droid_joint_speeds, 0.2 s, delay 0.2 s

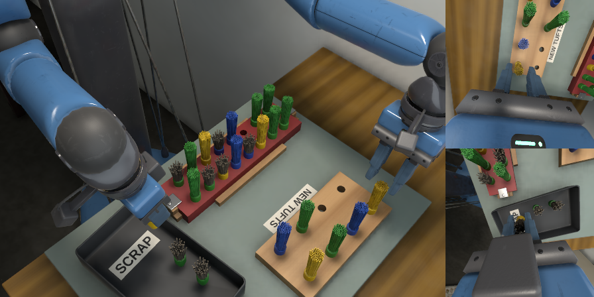R joints 6 -7 115 15 -109 -93, 380 -190 945, -1 25 -97, 100 3 0, 22. L joints -4 25 74 14 -97 98, 586 124 944, 1 -24 -97, -100 -4 0, 32. Torso joints 800. Base. Camera 717 -353 1549, -46 42 -78, 68 74 0

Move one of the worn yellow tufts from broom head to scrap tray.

[-0.01, -0.01, -0.13, -0.01, 0.13, -0.02, 1.00, 0.00, 0.00, -0.12, 0.00, 0.11, -0.03, 0.66, 0.000, 0.000, 0.000, 0.00]
